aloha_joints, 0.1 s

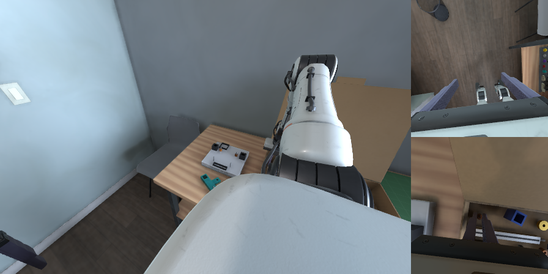R joints -10 112 -83 82 8 18 -6, 65 -755 22, 0 -21 -98, -100 -1 0, 15. L joints 85 25 -79 92 -94 99 -115, 479 95 192, 0 0 -100, 0 -100 0, 128. Torso joints 404. Base. Head -60 34. Camera 114 -77 591, 41 -72 -57, -87 -50 0
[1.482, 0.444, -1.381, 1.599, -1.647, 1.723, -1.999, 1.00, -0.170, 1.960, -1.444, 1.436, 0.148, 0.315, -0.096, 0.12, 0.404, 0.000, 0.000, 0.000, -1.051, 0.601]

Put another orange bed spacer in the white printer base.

[1.482, 0.444, -1.381, 1.600, -1.647, 1.723, -1.999, 1.00, -0.159, 2.003, -1.458, 1.462, 0.152, 0.332, -0.099, 0.05, 0.404, 0.000, 0.000, 0.000, -1.049, 0.601]
